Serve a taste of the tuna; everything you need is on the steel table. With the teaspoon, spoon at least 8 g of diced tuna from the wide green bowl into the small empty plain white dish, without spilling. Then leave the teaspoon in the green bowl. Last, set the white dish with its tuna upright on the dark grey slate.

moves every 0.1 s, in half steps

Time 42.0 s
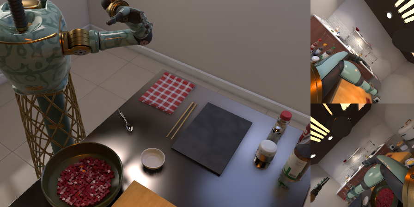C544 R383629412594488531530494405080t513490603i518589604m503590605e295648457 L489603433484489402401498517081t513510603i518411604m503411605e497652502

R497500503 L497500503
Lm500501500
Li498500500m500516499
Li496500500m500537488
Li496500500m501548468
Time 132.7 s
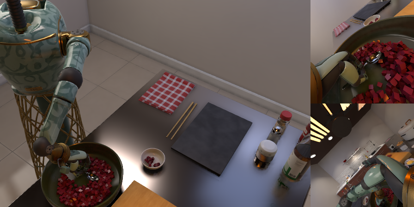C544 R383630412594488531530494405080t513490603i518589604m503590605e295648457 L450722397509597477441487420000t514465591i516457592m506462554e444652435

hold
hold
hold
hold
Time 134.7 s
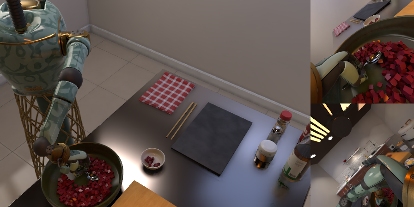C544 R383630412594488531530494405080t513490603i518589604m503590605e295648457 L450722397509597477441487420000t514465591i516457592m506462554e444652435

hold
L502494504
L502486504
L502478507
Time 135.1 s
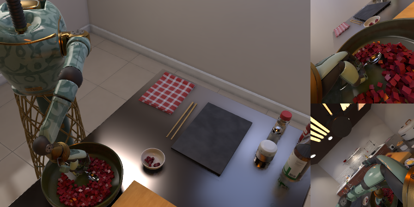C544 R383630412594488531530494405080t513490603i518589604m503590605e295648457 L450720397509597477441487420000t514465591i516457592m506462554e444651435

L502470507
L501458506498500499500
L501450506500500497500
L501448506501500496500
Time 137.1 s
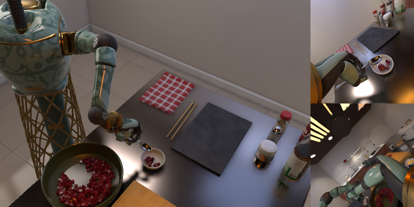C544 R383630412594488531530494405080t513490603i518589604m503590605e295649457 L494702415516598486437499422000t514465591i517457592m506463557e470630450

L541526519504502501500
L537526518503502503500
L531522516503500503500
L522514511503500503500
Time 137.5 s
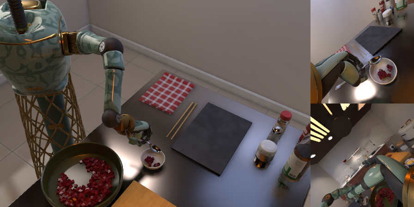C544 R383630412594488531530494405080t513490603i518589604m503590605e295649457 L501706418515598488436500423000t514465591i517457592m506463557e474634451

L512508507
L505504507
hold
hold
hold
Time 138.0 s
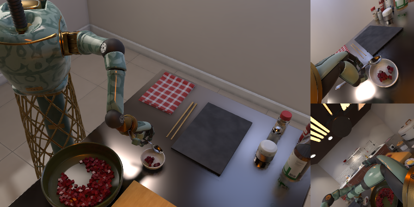C544 R383630412594488531530494405080t513490603i518589604m503590605e295649457 L503708419514598489436501423000t514465591i517457592m506463557e475635452

hold
L499500502
L497500500
hold
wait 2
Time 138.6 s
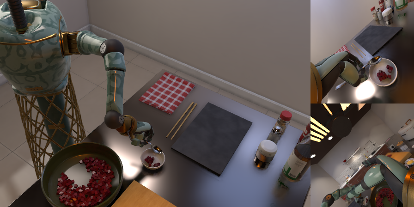C544 R383630412594488531530494405080t513490603i518589604m503590605e295649457 L502708418514598489436500423000t514465591i517457592m506463557e475635451

L498510499
L498520493502500501500
L497524495
L497522497500500503500
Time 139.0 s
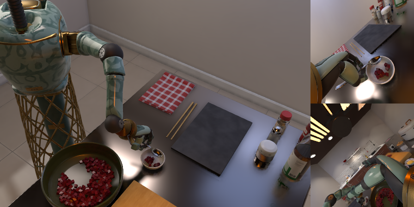C544 R383630412594488531530494405080t513490603i518589604m503590605e295649457 L502711417513599490436501423000t514465591i517457592m506463557e474638449

L500520500
L500516503
L499514504
L499514504
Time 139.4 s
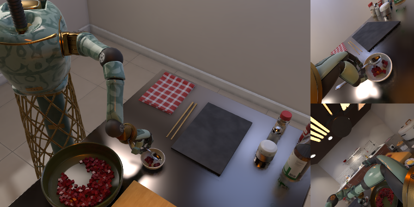C544 R383630412594488531530494405080t513490603i518589604m503590605e295649457 L502715416512599490436500423000t514465591i517457592m506463557e474641448

L500514503
L500510503
L500506503
L499502504
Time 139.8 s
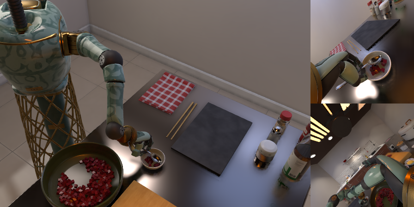C544 R383630412594488531530494405080t513490603i518589604m503590605e295649457 L502718416512599490436500423000t514465591i517457592m506463557e474643448

hold
hold
hold
hold
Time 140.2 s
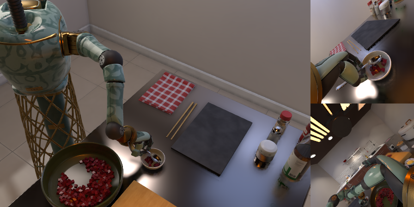C544 R383630412594488531530494405080t513490603i518589604m503590605e295649457 L502718416512599490436500423000t514465591i517457592m506463557e474643448

hold
Lt501498499i500502499m500500501
Lt500504500i499496500m500500503
Lt500510500i498490500m500500505
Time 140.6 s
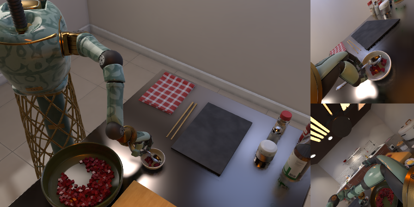C544 R383630412594488531530494405080t513490603i518589604m503590605e295649457 L502718416512599490436500423000t514466591i516456592m506463558e474643448

Lt500511500i498488500
hold
Lt500505500
hold
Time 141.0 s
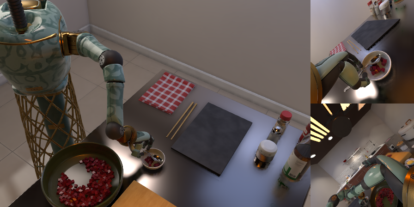C544 R383630412594488531530494405080t513490603i518589604m503590605e295649457 L502718416512599490436500423010t514476591i514444592m506463562e474643448

hold
hold
hold
hold
hold
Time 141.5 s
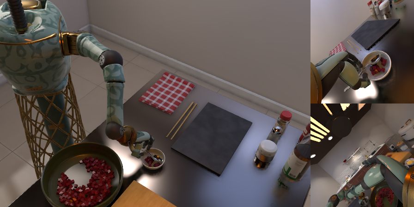C544 R383630412594488531530494405080t513490603i518589604m503590605e295649457 L502718416512599490436500423011t514477591i514444592m506463562e474643448

hold
hold
L499494504
L499484504
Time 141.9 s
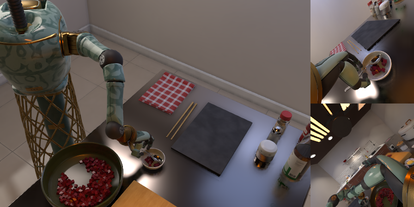C544 R383630412594488531530494405080t513490603i518589604m503590605e295649457 L502717416512599490436500423011t514477591i514444592m506463562e474642448

L499476504
L499476504
L499482504
L499488504
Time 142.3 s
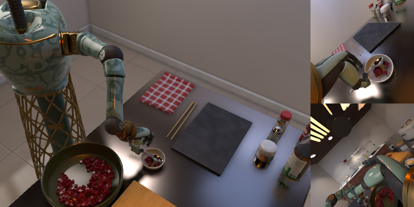C544 R383630412594488531530494405080t513490603i518589604m503590605e295649457 L502712417512599490436500423011t514477591i514444592m506463562e474639449

L499492504
hold
hold
hold
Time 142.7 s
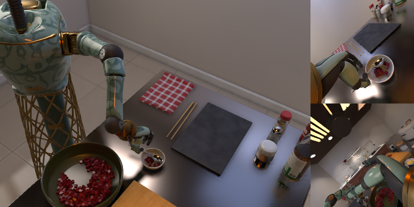C544 R383630412594488531530494405080t513490603i518589604m503590605e295649457 L502712417512599490436500423011t514477591i514444592m506463562e474638449

hold
hold
Lt500501501i500499502m499500502
Lt501507507i499491509m499499512
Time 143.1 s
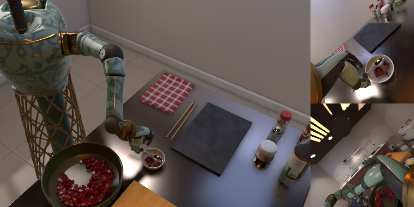C544 R383630412594488531530494405080t513490603i518589604m503590605e295649457 L502712417512599490436500423012t514478592i514443593m505463563e474638449

Lt500519513i501479513m498486531
Lt499527512i502472510m498466540
Lt500526506i504476503m499454530
Lt499516500m500459514
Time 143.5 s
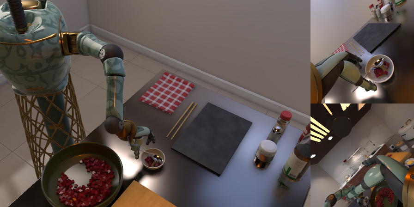C544 R383630412594488531530494405080t513490603i518589604m503590605e295649457 L502712417512599490436500423072t514505605i516413605m503428605e474639449

Lt499508498i502496499m500478502
Lm500489500
hold
hold
hold
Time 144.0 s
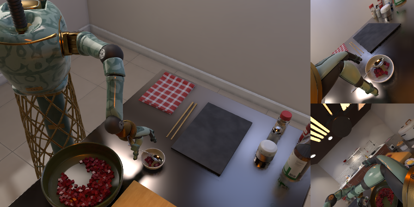C544 R383630412594488531530494405080t513490603i518589604m503590605e295649457 L502712417512599490436500423081t513510603i518411604m503411606e474639449

L497498510488498511500t500489501i500506501m500506499
L494496516476494522500t500483501i500512501m500512499
L495494522470490530500i500513501m500511500
L494494523467488533500t500488500i500511500m500512500e542482561
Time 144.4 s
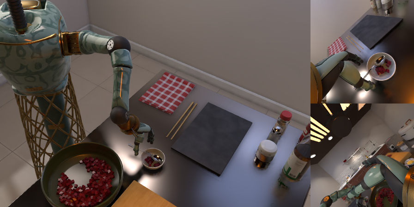C544 R383630412594488531531494405080t513490603i518589604m503590605e295649457 L500711418499597476441480422063t513496604i517422606m503421605e481634458

L492496522467490533500t499487500i500511500m500512500
L492496522466490531500t499486500i500511500m500512500
L491496521466488531500t500487500i500511500m500512500
L491498521467488533500t500491500i500512500m500512500
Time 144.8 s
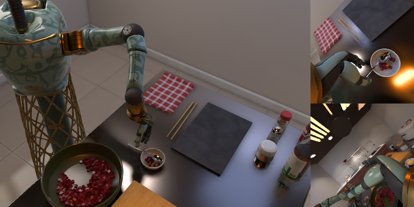C544 R383629412594488531531494405080t513490603i518589604m503590605e295649457 L498710422480585451456447427035t512482604i517435606m503434605e491634475

L491498521467490533500t500498500i500506500m500507500
L491498521469490531500t500498500i500506500m500505500
L492498519474492525500m500501500
L487498513482496519500t501494499i500505499m500502500e515594557
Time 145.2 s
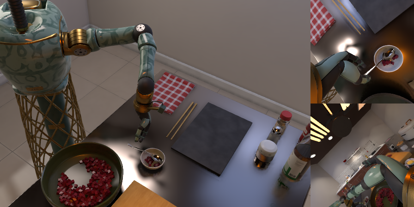C544 R384629412594488531531494405080t513490603i518589604m503590605e295649457 L496709425467565432476424440023t513478605i517443606m503442605e497646493

L488498508486498514500t500499500i500502500m500501500e501632543
L494500510486494514500t500495499i500504499m500503499
L494504513484494516500t500502500i500499500m500501500
L493508515482494519500m500501500e483550530
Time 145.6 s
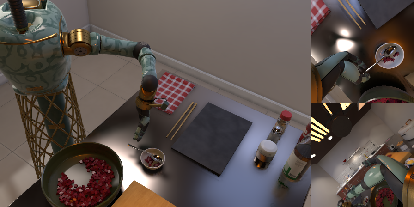C544 R384629412594488531530494405080t513490603i518589604m503590605e295649456 L494709426462552424487415448017t513475604i517447605m503444605e495670501

L493510512483494514500e485530527
L494512508491496508500e493510515
L496512505e501494506
L499512502e504488501
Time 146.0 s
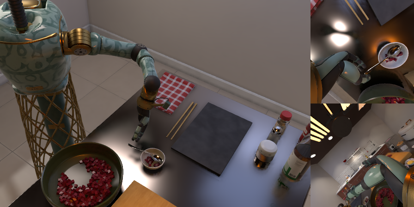C544 R384629412594488531530494405080t513490603i518589604m503590605e295648456 L494711428461543419495411455020t513477604i517444605m503444605e493674505

L497512500e504490498
L499512502e503492500
L497508503e503492500
Le502494501
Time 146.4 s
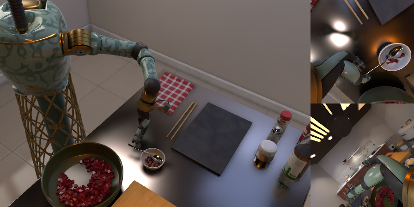C544 R384629412594488531530494405080t513490603i518589604m503590605e295649456 L494714427461543419495411455020t513477604i517444605m503444605e494672505

hold
hold
hold
hold
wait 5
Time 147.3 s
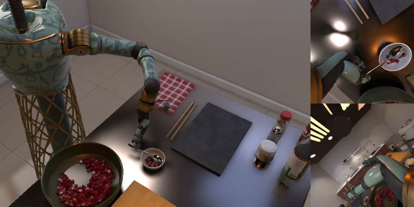C544 R384629412594488531530494405080t513490603i518589604m503590605e295649456 L494714427461543419495411455020t513477604i517444605m503444605e494672506

hold
hold
L495504496492500504500
L492508491484498507500
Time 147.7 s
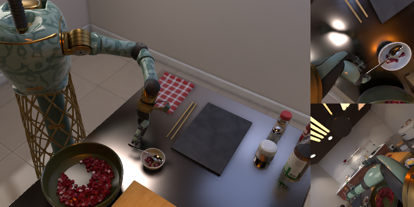C544 R384629412594488531530494405080t513490603i518589604m503590605e295649456 L493714426460539417497409458020t513477604i517444605m503444605e494673506

L491510489480498509500
L491510492481498507500
L492508494484498507500
L492506494488498505500
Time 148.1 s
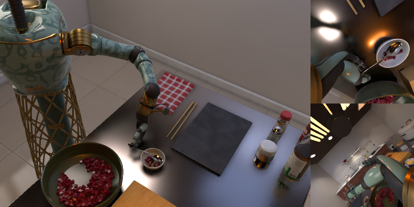C544 R384629412594488531530494405080t513490603i518589604m503590605e295649456 L492716424460525412503404471020t513477604i517444605m503445605e491678508

L494504498493498502500
hold
hold
Lm500497501
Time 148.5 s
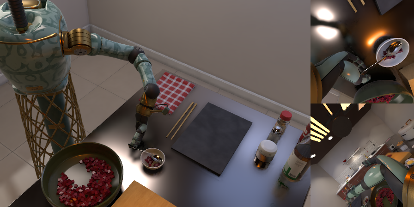C544 R383629412594488531530494405080t513490603i518589604m503590605e295648456 L491716424460524411503404473019t513477604i517444605m504446605e491679508

hold
Lm500496501
hold
Lt500496500i500504500m500504500
Lm500505500
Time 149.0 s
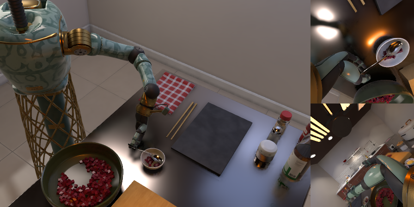C544 R383629412594488531530494405080t513490603i518589604m503590605e295648456 L491716424460524412503404472017t513476604i517446605m504447605e491679508

Li500505500m500505500
Lt500497500i500505500m500505500
Lt500497500i500505500m500505500
Lt500497500i500505500m500505500
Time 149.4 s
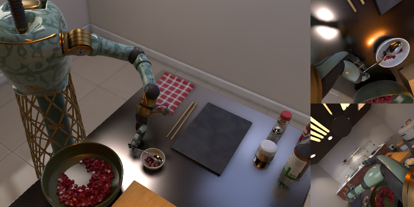C544 R384629412594488531530494405080t513490603i518589604m503590605e295649456 L491716423460524411504404473007t513472604i517452605m504453606e490679508

Lt500497500i500505500m500506500
Lt500497500i500505500
Lt500496501i500505500
Lt500499500i500503500
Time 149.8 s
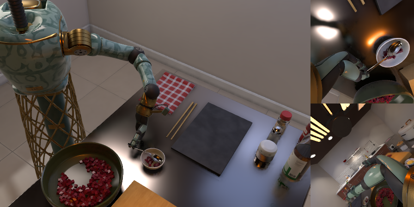C544 R383629412594488531530494405080t513490603i518589604m503590605e295649456 L491716424460524411504404473000t513470605i518457606m504457606e490679508

Lt500495498i500503498m500503498
Lt501490496i500506497m500505497
Lt501486494i499508496m500506497
hold
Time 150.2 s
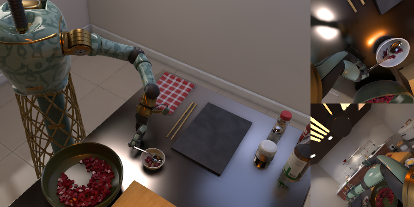C544 R383629412594488531530494405080t513490603i518589604m503590605e295649456 L491716424460524411503404473000t513468604i517458605m503458605e490679508

Lt501487495i499508497
Lm501506497
hold
hold
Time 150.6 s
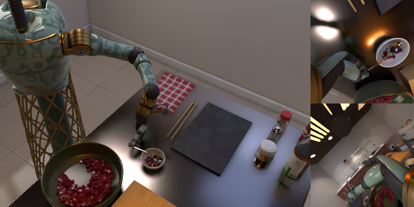C544 R383629412594488531530494405080t513490603i518589604m503590605e295649456 L491716424460524411503404473000t513468604i518459605m503458605e490679508

hold
hold
hold
hold
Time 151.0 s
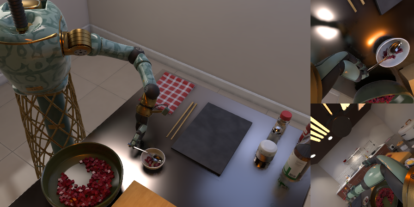C544 R383629412594488531530494405080t513490603i518589604m503590605e295649456 L491716424460524411504404473000t513468604i518459605m503458605e490679508

hold
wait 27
Lt502487495
hold
hold
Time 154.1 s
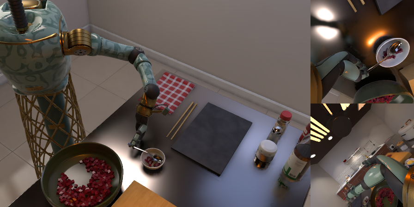C544 R383629412594488531530494405080t513490603i518589604m503590605e295649456 L491716424460524411503404473000t513468604i518459605m503458605e490679508

hold
hold
hold
hold
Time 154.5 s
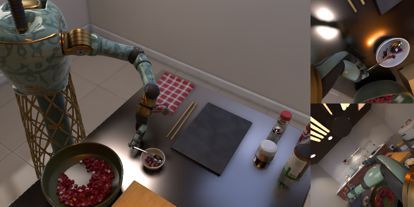C544 R383629412594488531530494405080t513490603i518589604m503590605e295649456 L491716424460524411503404473000t513468604i518459605m503458605e490679508

hold
hold
hold
hold
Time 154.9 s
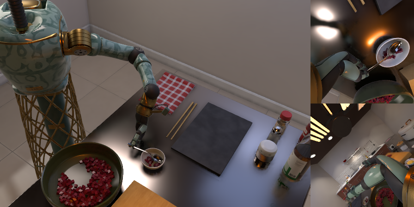C544 R383629412594488531530494405080t513490603i518589604m503590605e295649456 L491716424460524411503404473000t513468604i518459605m503458605e490679508

hold
hold
hold
hold
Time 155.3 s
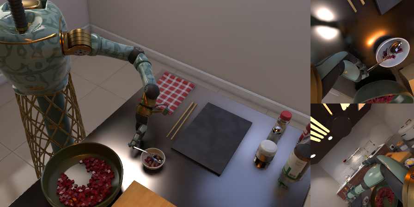C544 R383629412594488531530494405080t513490603i518589604m503590605e295649456 L491716424460524411503404473000t513468604i518459605m503458605e490679508

hold
hold
hold
hold
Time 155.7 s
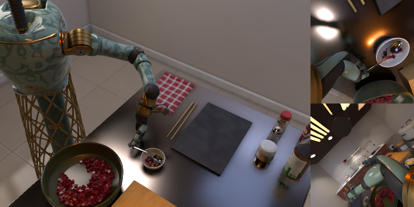C544 R383629412594488531530494405080t513490603i518589604m503590605e295649456 L491716424460524411503404473000t513468604i518459605m503458605e490679508

hold
hold
hold
hold
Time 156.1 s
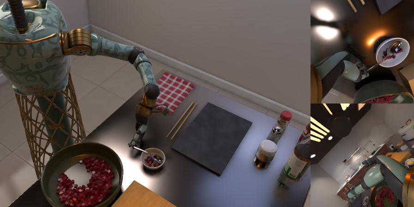C544 R383629412594488531530494405080t513490603i518589604m503590605e295649456 L491716424460524411503404473000t513468604i518459605m503458605e490679508

hold
hold
hold
hold
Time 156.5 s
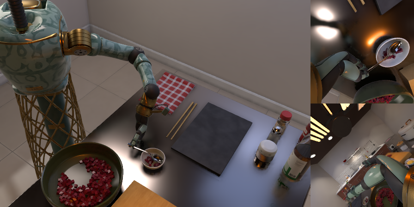C544 R383629412594488531530494405080t513490603i518589604m503590605e295649456 L491716424460524411503404473000t513468604i518459605m503458605e490679508

hold
hold
hold
hold
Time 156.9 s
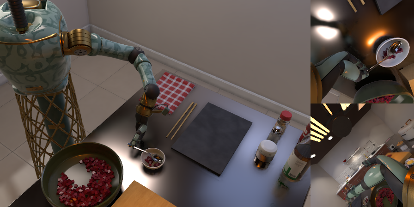C544 R383629412594488531530494405080t513490603i518589604m503590605e295649456 L491716424460524411503404473000t513468604i518459605m503458605e490679508

hold
hold
hold
hold
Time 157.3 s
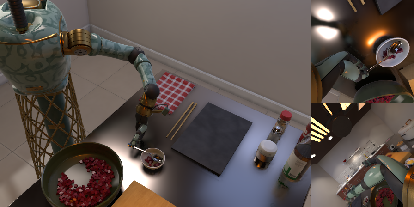C544 R383629412594488531530494405080t513490603i518589604m503590605e295649456 L491716424460524411503404473000t513468604i518459605m503458605e490679508

hold
hold
hold
hold
